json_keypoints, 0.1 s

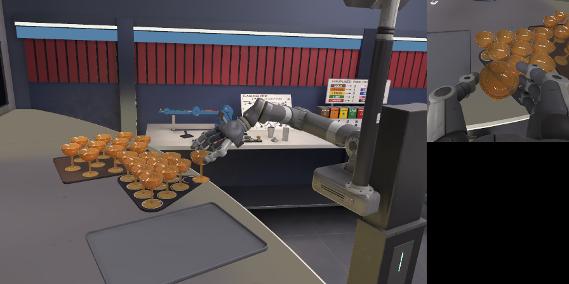R 318 565 161, 12 81 -57, 99 -15 -1, 78, tips 0 -50 176, 30 45 178, 0 52 178, -30 45 178. Base. Camera -777 1115 575, 84 -45 -29, -46 -88 3
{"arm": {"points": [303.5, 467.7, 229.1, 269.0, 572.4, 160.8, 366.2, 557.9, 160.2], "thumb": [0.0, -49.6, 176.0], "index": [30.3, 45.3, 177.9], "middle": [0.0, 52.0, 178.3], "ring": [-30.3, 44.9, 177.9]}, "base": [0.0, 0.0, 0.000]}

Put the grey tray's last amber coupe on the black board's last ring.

{"arm": {"points": [342.4, 439.6, 226.6, 318.2, 543.4, 157.4, 400.4, 528.9, 157.3], "thumb": [0.0, -44.8, 175.9], "index": [30.3, 44.3, 177.9], "middle": [0.0, 45.1, 178.3], "ring": [-30.3, 43.9, 177.9]}, "base": [0.1, 0.0, 0.000]}
